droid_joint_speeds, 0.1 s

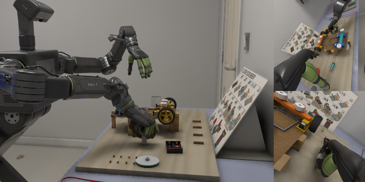R joints 91 47 -99 105 57 -59 72, 548 -167 853, 0 13 -99, 100 -1 0, 6, tips 18 32 106, 18 61 109, 7 45 63, -10 43 56, -22 42 51. L joints 78 53 -43 108 90 -91 7, 455 206 1043, -1 0 -100, -71 71 1, 96, tips 15 12 123, 21 -106 124, 4 -106 126, -13 -107 122, -28 -105 102. Torso joints 329. Base. Camera 699 -1193 1221, -17 97 -18, 99 17 -1

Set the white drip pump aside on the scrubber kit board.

[0.01, 0.01, 0.00, 0.00, 0.01, -0.01, -0.01, 1.00, 0.005, -0.020, 0.010, -0.011, 0.050, 0.035, 0.000, 0.000, 0.000, 0.000, 0.000, 0.000, 0.000, 0.000, 0.000, 0.00, 0.00, 0.00, 0.00, 0.00, 0.00, 0.00, 0.00, 0.000, 0.000, 0.000, 0.000, 0.000, 0.000, 0.000, 0.000, 0.000, 0.000, 0.000, 0.000, 0.000, 0.000, 0.000, 0.000, 0.000, 0.000, 0.00]
